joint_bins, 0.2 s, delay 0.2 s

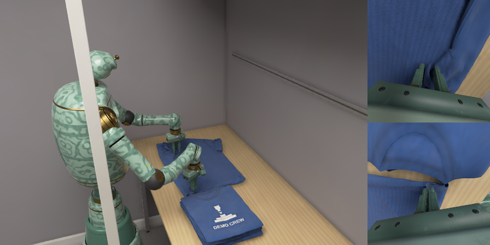R joints 34 23 -45 86 76 -116 139, 446 -177 53, -1 0 -100, -88 -47 1, 3. L joints 35 25 -34 73 72 -109 -30, 486 266 38, 0 -1 -100, -100 -6 0, 24. Torso joints 427. Base. Camera -16 -1559 1072, 27 87 -41, 95 -31 -4

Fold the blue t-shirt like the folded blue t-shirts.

128 128 128 128 128 128 128 1 129 127 127 125 127 130 125 55 128 128 128 128
